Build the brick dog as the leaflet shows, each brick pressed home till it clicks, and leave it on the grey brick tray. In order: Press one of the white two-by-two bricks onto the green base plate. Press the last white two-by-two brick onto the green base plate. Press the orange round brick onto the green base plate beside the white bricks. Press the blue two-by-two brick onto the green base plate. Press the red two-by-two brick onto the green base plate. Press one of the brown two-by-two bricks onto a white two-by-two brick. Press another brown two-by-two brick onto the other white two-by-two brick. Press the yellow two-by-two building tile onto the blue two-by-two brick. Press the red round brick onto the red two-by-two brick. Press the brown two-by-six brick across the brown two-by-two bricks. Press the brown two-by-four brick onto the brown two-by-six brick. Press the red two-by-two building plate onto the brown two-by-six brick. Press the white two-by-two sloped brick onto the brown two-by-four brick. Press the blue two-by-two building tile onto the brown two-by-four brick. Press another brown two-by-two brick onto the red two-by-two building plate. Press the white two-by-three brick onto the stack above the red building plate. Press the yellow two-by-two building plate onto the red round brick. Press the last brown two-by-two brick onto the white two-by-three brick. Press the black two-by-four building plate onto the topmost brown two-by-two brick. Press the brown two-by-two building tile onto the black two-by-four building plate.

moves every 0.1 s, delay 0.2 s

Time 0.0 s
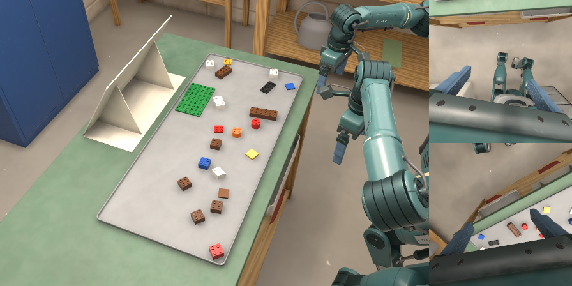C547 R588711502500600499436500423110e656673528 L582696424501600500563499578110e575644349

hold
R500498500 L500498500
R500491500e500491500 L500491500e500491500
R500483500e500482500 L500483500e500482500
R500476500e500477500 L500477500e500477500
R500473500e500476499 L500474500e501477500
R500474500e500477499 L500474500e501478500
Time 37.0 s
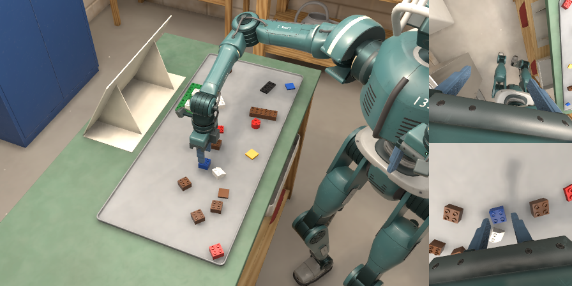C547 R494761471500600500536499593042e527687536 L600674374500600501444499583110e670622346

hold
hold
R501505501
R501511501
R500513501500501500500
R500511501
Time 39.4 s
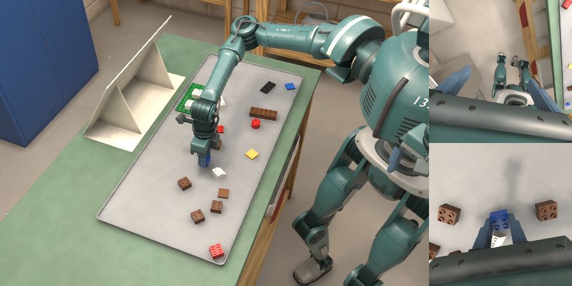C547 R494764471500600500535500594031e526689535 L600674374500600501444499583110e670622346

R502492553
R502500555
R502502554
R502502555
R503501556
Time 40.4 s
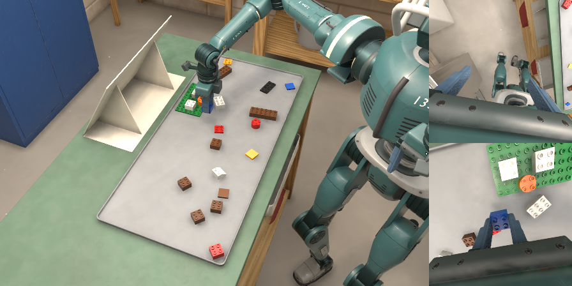C547 R496756525500600501536500593031e553670563 L600674374500600501444499583110e670622346

R502503555
R502507549
R502510540
R501513523
R500515509
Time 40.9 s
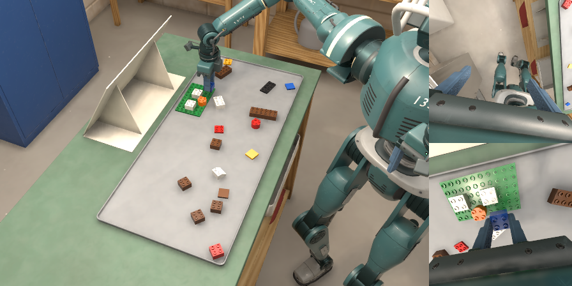C547 R497758554501600500536500593031e561666567 L600674374500600501444499583110e670622346

R500510501
hold
R500500500
hold
hold
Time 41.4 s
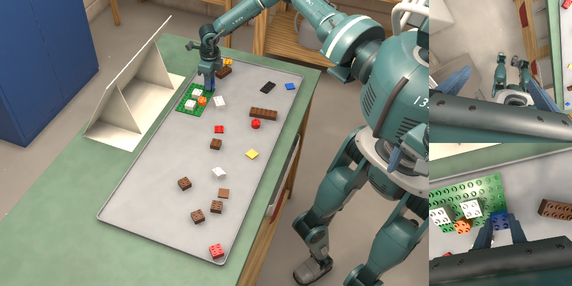C547 R497763560500600501536499593031e560667567 L600674374500600501444499583110e670622346

R501503500
R502505500
R501505500
R500503500
R500503500
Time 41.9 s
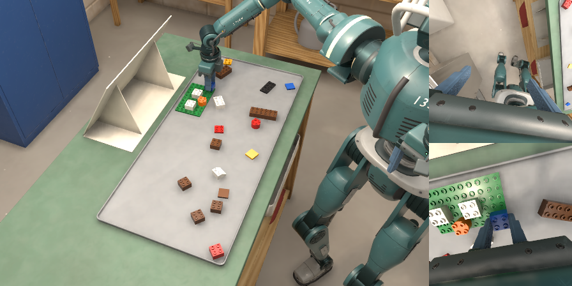C547 R498764561500600501536499593031e559667567 L600674374500600501444499583110e670622346

R500503500
R500505500
R500506500
R500508500
R500510500499500500500
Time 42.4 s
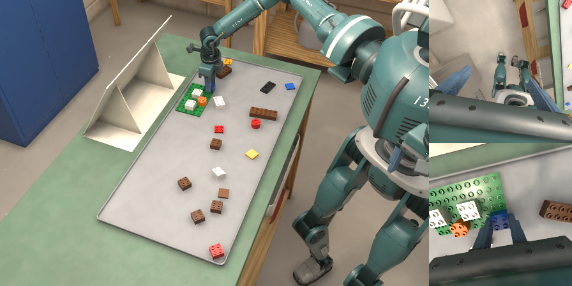C547 R498766561500600501536499593031e559668566 L601674374500600501444499583110e670622346

R500508500
hold
R500508500500500500500
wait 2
R500504500
R500501500500500500510
R500500500
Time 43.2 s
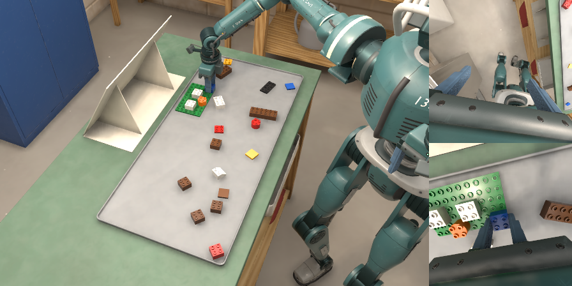C547 R498766561500600500536500593031e558668566 L601674374500600501444499583110e670622346

hold
hold
R500498500
R500487500
R500476496
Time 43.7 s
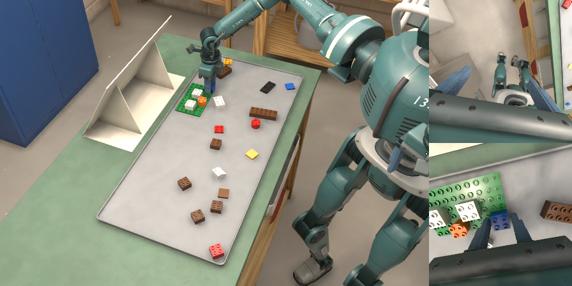C547 R498766560500600500536500593041e558668566 L600674374500600501444499583110e670622346

R501476478500497500500e510497504
R501483459500495500500
R501492447500494500500
R502498445500493499500
R502501444500492500500
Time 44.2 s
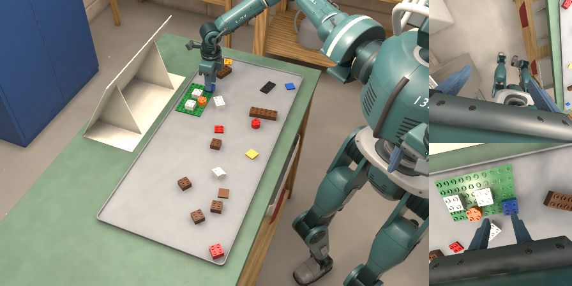C547 R498757551499600500532500595041e562666568 L601674374500600501444499583110e670622346

R501501445500493500500
R501501444500493500500
R501500445499493500500
R502501444499493500500
R502501445500493500500
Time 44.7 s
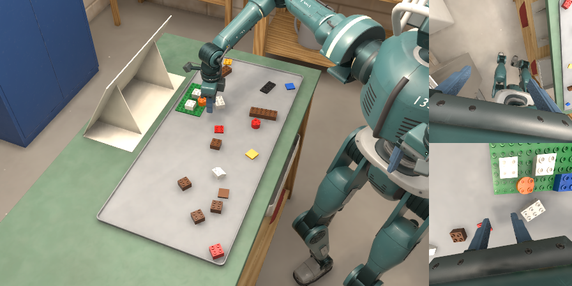C547 R499757522500600501519499598041e553671563 L600674374500600501444499583110e670622346

R502501444500493500500
R501500444500493500500
R501500444500493500500e471517470
R501500445500493500500e472515467
R501501446499493500500e473513463
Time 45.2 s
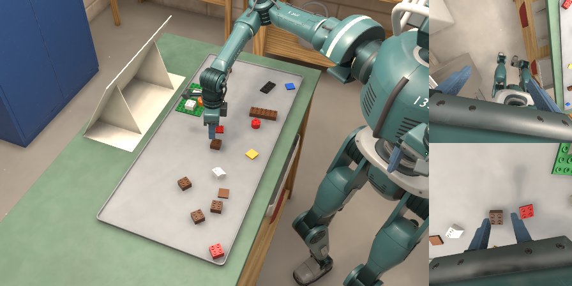C547 R500757491500600500506500600041e538681552 L600674374500600501444499583110e670622346

R502501444499493500500e475515460
R502500444500493500500e477514457
R502501445500493500500
R501501445500493500500
R502500444500493500500
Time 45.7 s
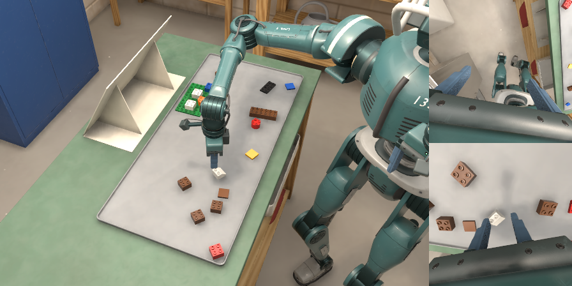C547 R501758461500600500493500600041e524688531 L600674374500600501444499583110e670622346

R502500444499493500500
R501500445499493501500
R501500445499492501500
R502501445500492500500
R502501444500493500500
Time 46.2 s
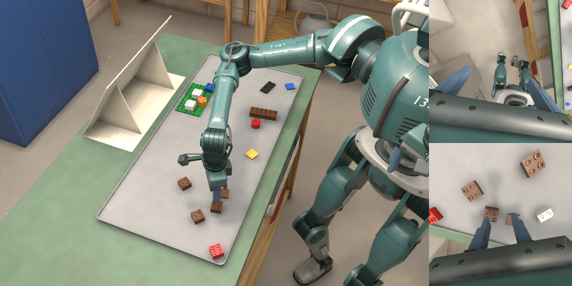C547 R502758431500600500480500598041e517694504 L600674374500600501444499583110e670622346

R502501445500493500500
R502503450499494501500
R501504457499494501500
R500507469
R500508481500498500500
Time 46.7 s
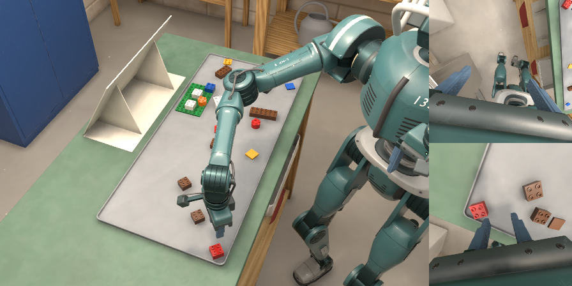C547 R503759402500600500467500594041e521695475 L600674374500600501444499583110e670622346

R500506491
hold
hold
hold
R499506500
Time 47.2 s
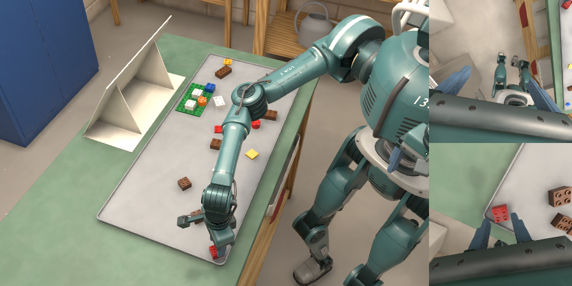C547 R504761393500600500463500593041e525695463 L600674374500600501444499583110e670622346

R499511500
R500512500
R500510500
R500508500
R500506500
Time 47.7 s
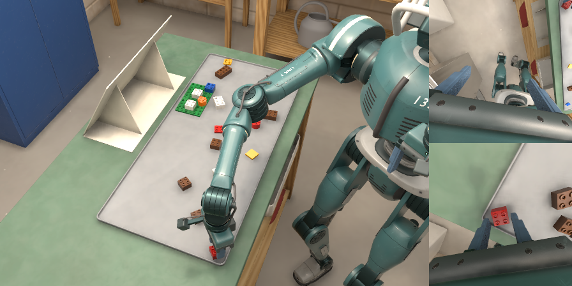C547 R503765393500600500463500593041e526697463 L600674374500600501444499583110e670622346

R500503500
hold
R500500500500500500460
hold
hold
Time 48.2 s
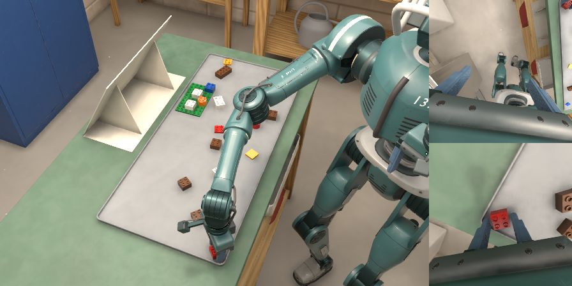C547 R503767393500600500463500593041e526698463 L600674374500600501444499583110e670622346

hold
hold
hold
R500489502
R499478507500499500500
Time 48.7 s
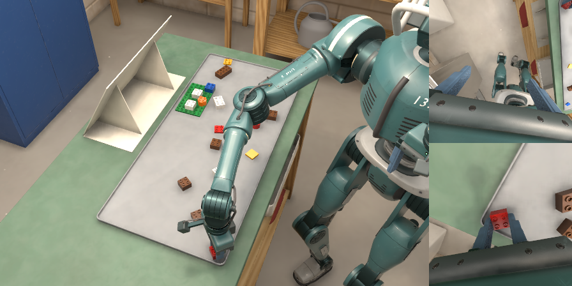C547 R503767393500600500463500593031e526698463 L600674374500600501444499583110e670622346

R497475523500497500500
R495480540500494500500
R493487552500493500500
R494494555500493499500
R495498556500492499500
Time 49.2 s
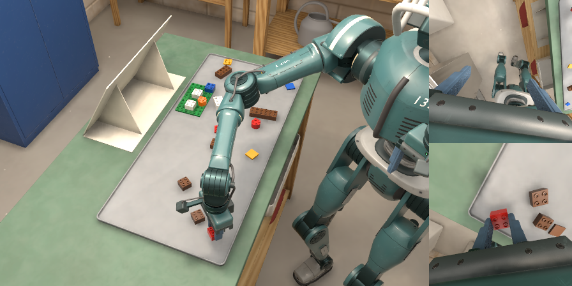C547 R502758405499600500458500591031e520694474 L600674374500600501444499583110e670622346

R494498556501492500500
R494499556501493500500
R494500557501493499500
R494499556500492499500
R493498556500492500500
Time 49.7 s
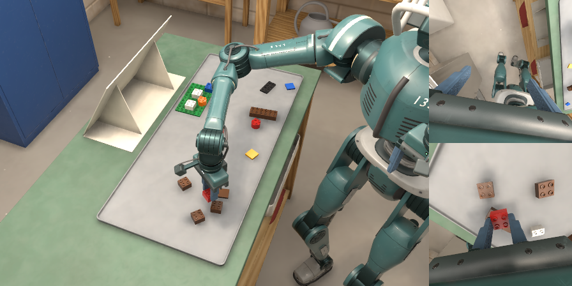C547 R498756435499600500446500584031e517692504 L600674374500600501444499583110e670622346

R493498555501493500500
R494499555501493500500
R494499555500492500500
R494499555500492500500
R494499555501493499500
